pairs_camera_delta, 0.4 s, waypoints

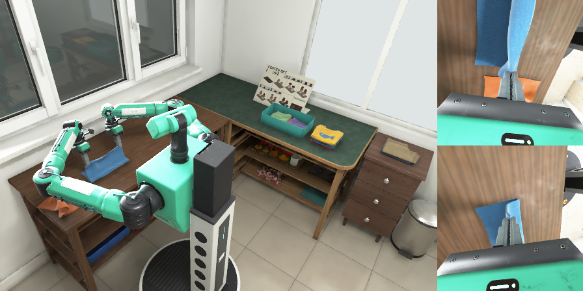R -571 -5 1796, 15 88 45, 77 18 -61, 2. L -698 91 1659, 16 88 46, 78 18 -60, 2. Base. Camera 1963, 5 -80 -60

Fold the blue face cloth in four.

R: position x=+38 y=+8 z=-31 rotation rx=+2.3 ry=-1.7 rz=+2.4 grip=-2 | L: position x=+39 y=+8 z=-31 rotation rx=+2.4 ry=-1.6 rz=+2.3 grip=-1 | base forward=+0 left=+0 turn_left=+0.0
